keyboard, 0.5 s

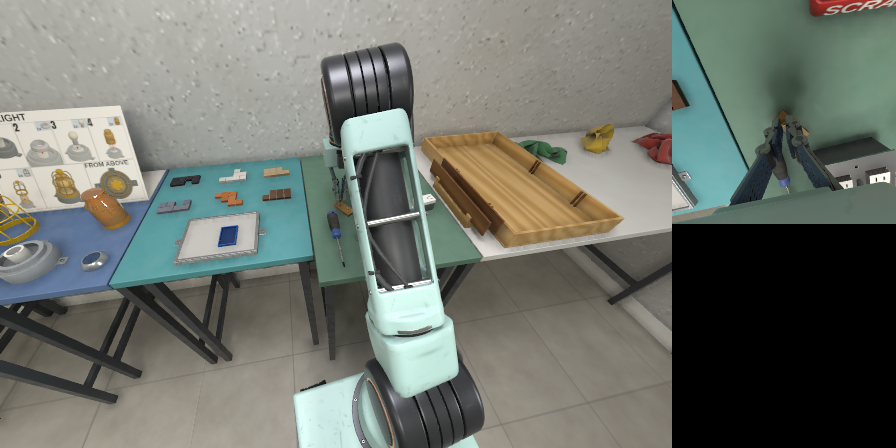R 15 497 624, 1 100 0, 99 -1 17, 8. Base. Camera 549, 0 71 70, 100 0 0

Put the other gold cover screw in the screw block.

> f4 s4 x8
